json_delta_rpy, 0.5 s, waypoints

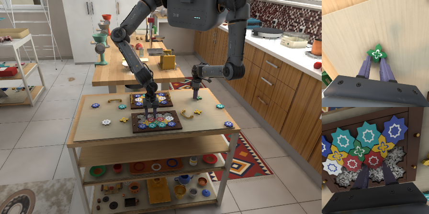R 327 -74 39, 0 0 -100, 70 -72 0, 39. L -98 16 30, 0 0 -100, 94 34 0, 28. Base. Camera 1217 621 785, -70 -49 -51, -58 81 2

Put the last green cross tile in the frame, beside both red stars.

{"right": {"position": {"x": 0.1, "y": -0.1, "z": -0.5}, "rotation": {"roll": 0.1, "pitch": -0.1, "yaw": 0.0}, "grip": 0.58}, "left": {"position": {"x": 0.0, "y": -0.2, "z": -0.5}, "rotation": {"roll": -0.1, "pitch": 0.0, "yaw": 0.0}, "grip": 0.11}, "base": {"forward": 0.1, "left": 0.1, "turn_left": 0.0}}
